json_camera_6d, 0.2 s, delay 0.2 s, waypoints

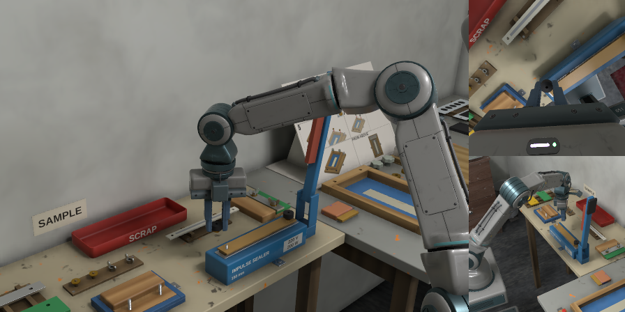R -37 143 1233, -3 91 41, 99 -3 15, 22. Camera 727, 3 -92 -40
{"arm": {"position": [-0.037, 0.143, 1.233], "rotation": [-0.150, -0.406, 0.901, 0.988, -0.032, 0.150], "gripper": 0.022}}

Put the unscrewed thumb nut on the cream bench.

{"arm": {"position": [-0.053, 0.142, 1.255], "rotation": [0.274, -0.386, 0.881, 0.961, 0.139, -0.238], "gripper": 0.000}}
